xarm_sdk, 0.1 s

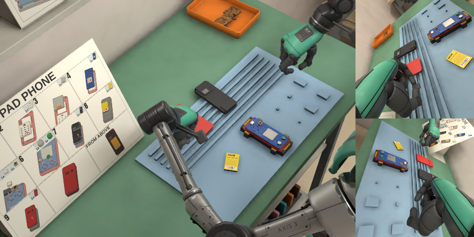R 405 -167 89, 0 1 -100, 43 90 0, 6, tips 17 32 106, 18 62 108, 6 43 74, -10 40 66, -21 39 59. L 502 182 55, 0 0 -100, -18 98 0, 2, tips 18 -34 106, 19 -57 108, 6 -44 66, -10 -41 59, -21 -41 54. Base. Camera -29 835 1180, 41 -48 -78, -77 -64 -1
right.set_servo_cartesian([404.8, -166.6, 89.1, 179.7, -0.2, 154.6])
right.set_gripper_position(54)
right.move_thumb(17.3, 31.6, 106.3)
right.move_index(17.8, 62.3, 107.9)
right.move_middle(6.4, 43.2, 74.1)
right.move_ring(-10.1, 39.7, 66.0)
right.move_little(-21.2, 39.2, 59.3)
left.set_servo_cartesian([501.7, 182.1, 54.6, -180.0, 0.1, -169.5])
left.set_gripper_position(14)
left.move_thumb(17.7, -34.0, 106.3)
left.move_index(18.8, -56.8, 107.8)
left.move_middle(6.3, -44.3, 66.3)
left.move_ring(-9.8, -41.2, 59.5)
left.move_little(-21.4, -40.7, 53.5)
base.move(0.0, 0.0, 0.0)

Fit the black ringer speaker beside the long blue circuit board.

right.set_servo_cartesian([404.6, -166.6, 89.4, 179.7, -0.1, 154.6])
right.move_thumb(17.2, 31.6, 106.3)
right.move_index(17.8, 62.8, 107.5)
right.move_middle(6.4, 43.4, 74.1)
right.move_ring(-10.2, 39.8, 66.0)
right.move_little(-20.9, 39.1, 59.4)
left.set_servo_cartesian([483.8, 156.7, 65.2, -179.8, -0.4, -156.0])
left.set_gripper_position(4)
left.move_thumb(17.9, -37.2, 104.9)
left.move_index(19.6, -54.3, 106.2)
left.move_middle(6.3, -44.4, 66.2)
left.move_ring(-9.9, -40.9, 60.1)
left.move_little(-21.0, -40.6, 53.8)
base.move(-0.1, -0.1, 0.0)
